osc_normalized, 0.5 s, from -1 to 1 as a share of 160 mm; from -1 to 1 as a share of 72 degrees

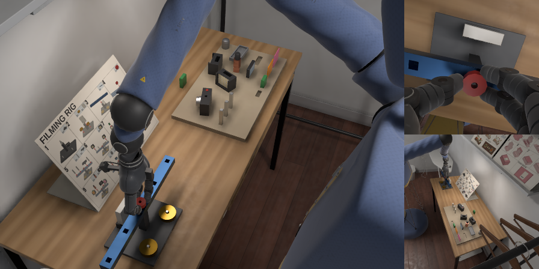R 586 172 146, -1 0 -100, 46 -89 0, 18, tips 0 -20 176, 15 20 178, -15 21 178. Base. Camera 21 590 1156, 43 -52 -73, -77 -64 0

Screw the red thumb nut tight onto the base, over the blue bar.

[0.011, 0.004, 0.006, -0.004, -0.001, -0.751, 0.95, 0.000, 0.000, 0.000, 0.000, 0.000, 0.000, 0.000, 0.000, 0.000, 0.000, 0.000, 0.000]
